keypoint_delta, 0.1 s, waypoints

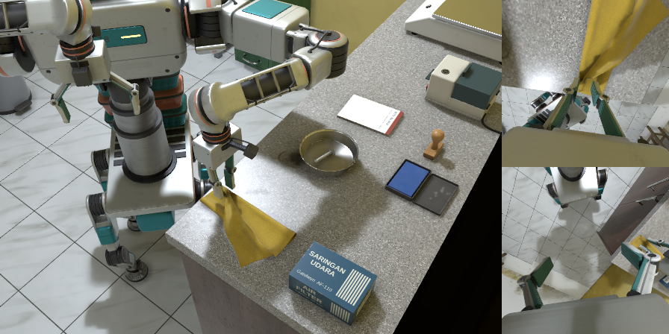R -372 768 861, 0 100 0, 99 0 13, 144. L -111 951 794, 0 100 1, -66 1 -75, 28. Camera 993, -4 74 67, 100 5 0

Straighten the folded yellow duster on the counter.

R500500500495500499504500501 L508469467496500503504500495
